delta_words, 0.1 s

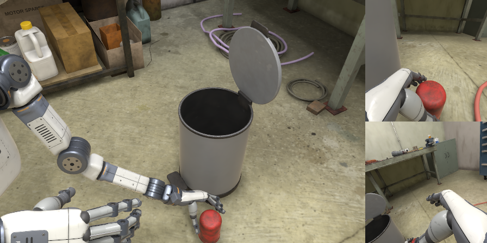R -128 417 259, 35 56 75, 93 -15 -32, 96, tips 15 -12 123, 21 106 124, 4 106 125, -13 107 122, -28 104 102. L 84 951 517, 46 76 -47, -77 8 -63, 94, tips 15 7 124, 21 -101 126, 4 -101 125, -13 -102 122, -28 -100 105. Camera 1038, 0 69 72, 100 0 0

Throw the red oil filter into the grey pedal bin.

R right 0 L left 1 down 3 near 3 tipaway 0 close 1t500499500i500500500m500500500r500500500l499499499
